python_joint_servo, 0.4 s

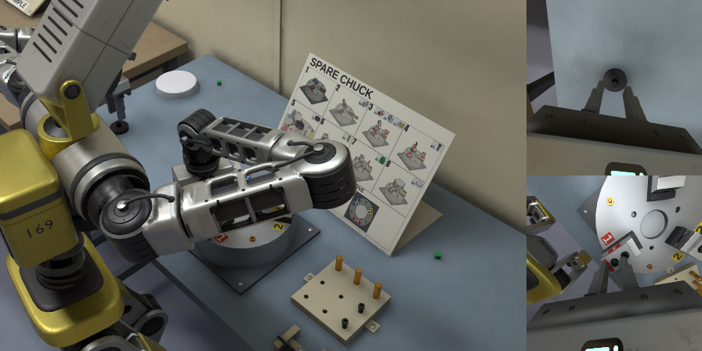R joints 106 30 -102 139 -84 77 -150, 244 -78 146, 0 0 -100, 98 -22 0, 22. L joints 100 104 -115 119 -100 78 -154, 272 455 58, 0 0 -100, 16 -99 0, 34. Torso joints 414. Base. Camera -145 -853 1032, 41 61 -68, 82 -57 -1
right.servo_j([1.848, 0.520, -1.782, 2.432, -1.468, 1.341, -2.618])
right.gripper.move(0.022)
left.servo_j([1.746, 1.815, -2.007, 2.078, -1.743, 1.365, -2.688])
left.gripper.move(0.034)
torso.move(0.414)
base.move(0.000, 0.000, 0.000)

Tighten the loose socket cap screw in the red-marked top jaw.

right.servo_j([1.870, 0.517, -1.801, 2.433, -1.462, 1.320, -2.069])
right.gripper.move(0.000)
left.servo_j([1.746, 1.816, -2.007, 2.078, -1.743, 1.364, -2.688])
